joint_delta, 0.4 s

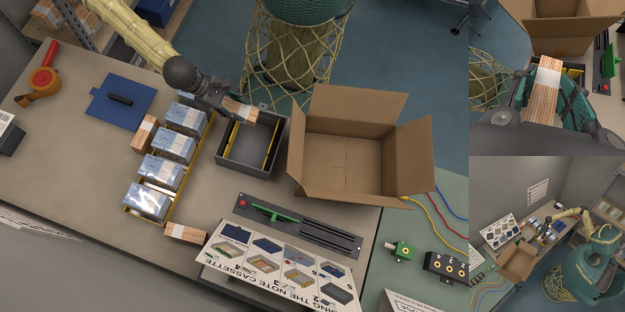R joints 88 53 84 120 116 52 -31, 592 -35 251, -17 66 -73, 98 1 -22, 44. Torso joints 792. Base. Camera 1053 153 1207, -31 -14 -94, -37 93 -2

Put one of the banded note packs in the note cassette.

R489444469517456451561490 B500500500
